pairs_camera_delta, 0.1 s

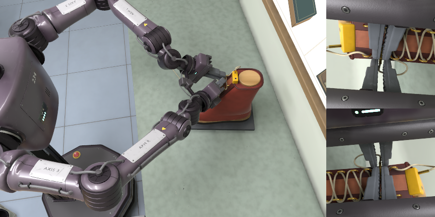R 208 -94 1049, 61 -51 60, 42 -44 -80, 2. L 209 -119 1065, 91 22 36, -42 44 79, 7. Base. Camera 1103, -8 -51 -86

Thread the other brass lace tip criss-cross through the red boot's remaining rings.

R: position x=+0 y=+2 z=-1 rotation rx=+0.0 ry=+0.1 rz=+0.1 grip=-2 | L: position x=-11 y=-3 z=-5 grip=+1 | base forward=+0 left=+0 turn_left=+0.0
